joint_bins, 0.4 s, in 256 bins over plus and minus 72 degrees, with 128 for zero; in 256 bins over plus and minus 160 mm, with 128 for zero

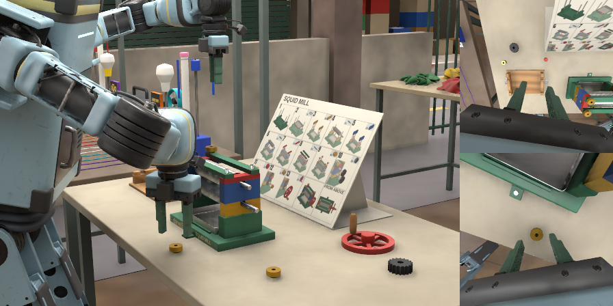R joints 78 38 -99 122 -119 80 23, 308 -134 53, -1 0 -100, 91 -42 -1, 50. L joints 121 69 -98 112 100 -96 -121, 400 361 319, 0 0 -100, 26 -96 0, 38. Torso joints 502. Base. Camera 421 -1522 544, 1 97 -23, 100 -1 -2

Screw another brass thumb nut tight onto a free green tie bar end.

122 126 125 120 122 123 126 117 128 128 128 128 128 128 128 88 128 128 128 128
